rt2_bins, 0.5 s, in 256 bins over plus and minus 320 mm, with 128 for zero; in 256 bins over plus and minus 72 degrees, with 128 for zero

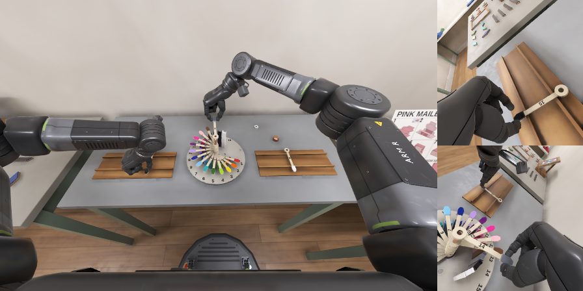R 555 17 1000, 0 0 -100, -3 100 0, 3, tips 15 34 124, 16 59 125, 7 44 66, -10 40 59, -20 38 55. L 382 290 899, 0 0 -100, 2 -100 0, 9, tips 15 -30 125, 15 -64 125, 6 -43 74, -10 -40 66, -21 -39 59. Base. Head 0 49. Camera 86 1 1393, 64 0 -77, 0 -100 0

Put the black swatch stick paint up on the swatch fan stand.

0 128 128 126 128 128 128 254 128 128 128 128 128 128 128 128 128 128 128 128 128 128 128 128 128 128 128 128 128 232 128 128 128 128 128 128 128 128 128 128 128 128 128 128 128 128 128 128 128 128
